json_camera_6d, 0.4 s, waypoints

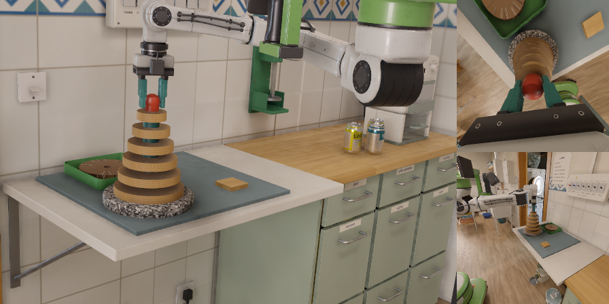R -196 -126 1577, -7 96 26, 93 -3 36, 40. Base. Camera 586, 7 -96 -26
{"arm": {"position": [-0.196, -0.126, 1.577], "rotation": [-0.358, -0.265, 0.895, 0.931, -0.027, 0.364], "gripper": 0.040}, "base": [0.000, 0.000, 0.000]}

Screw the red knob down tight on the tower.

{"arm": {"position": [-0.195, -0.126, 1.578], "rotation": [0.496, -0.192, 0.847, 0.866, 0.185, -0.465], "gripper": 0.031}, "base": [0.000, 0.000, 0.000]}
